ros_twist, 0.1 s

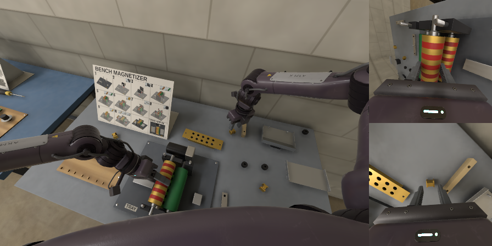R 529 -314 884, 0 0 -100, 26 -97 0, 37. L 285 55 948, -28 -62 -73, 30 66 -68, 48. Base. Camera 130 -9 1511, 58 -7 -81, -12 -99 0

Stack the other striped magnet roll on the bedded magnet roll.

right_twist: {linear: {x: 0.000, y: 0.000, z: 0.000}, angular: {x: 0.00, y: 0.00, z: 0.00}}
right_gripper: {position: 0.037}
left_twist: {linear: {x: 0.002, y: 0.001, z: -0.085}, angular: {x: 0.00, y: 0.00, z: 0.00}}
left_gripper: {position: 0.038}
cmd_vel: {linear: {x: 0.000, y: 0.000}, angular: {z: 0.00}}
